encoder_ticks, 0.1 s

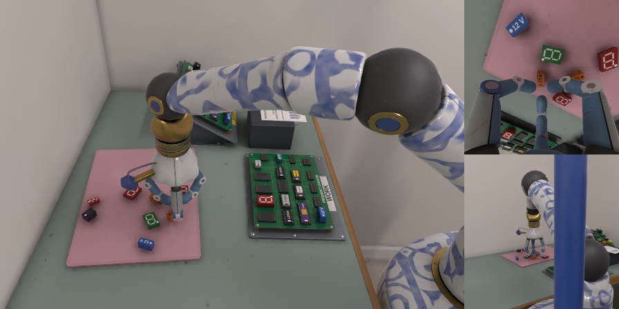R joints -4 49 -32 73 26 66 50, 608 -141 36, 0 0 -100, 18 -98 0, 20, tips 0 -18 133, 16 9 132, -16 9 133. Torso joints 483. Base. Camera 526 374 594, -3 -78 -63, -100 -1 6
2005,2603,1685,2875,2341,2796,2616,20,0,-18,133,16,9,132,-16,9,133,483,0,0,2048

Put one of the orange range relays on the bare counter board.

2005,2605,1687,2878,2342,2790,2615,20,0,-18,132,16,9,132,-16,9,133,483,0,0,2048
